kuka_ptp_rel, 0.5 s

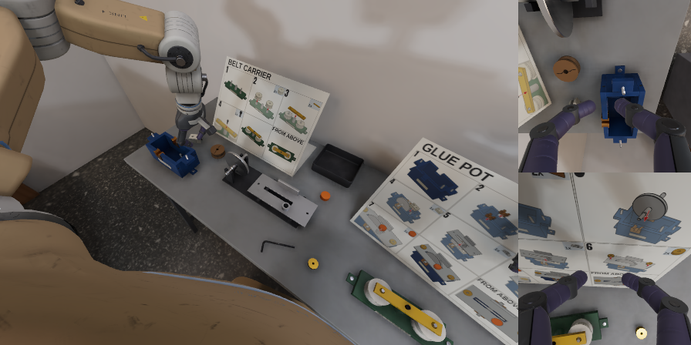R joints -35 126 16 131 -51 -13 -96, 349 -430 1017, 32 -14 -94, -41 -91 0, 39, tips 0 -28 146, 0 28 146. L joints 112 38 -125 97 -76 0 132, 432 394 1002, 11 26 -96, -97 24 -4, 21, tips 0 20 146, 0 -18 146. Torso joints 579. Base. Head 23 53. Camera 86 29 1441, 56 24 -80, 39 -92 0

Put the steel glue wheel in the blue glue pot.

R: PTP_REL {A1 -0.18, A2 0.05, A3 0.03, A4 0.10, A5 0.06, A6 -0.20, A7 0.12}
R: GRIP(39.6)
L: PTP_REL {A1 -2.94, A2 -23.01, A3 0.05, A4 -12.84, A5 -0.92, A6 8.70, A7 9.53}
L: GRIP(24.3)
SET_torso({t1 0.9})
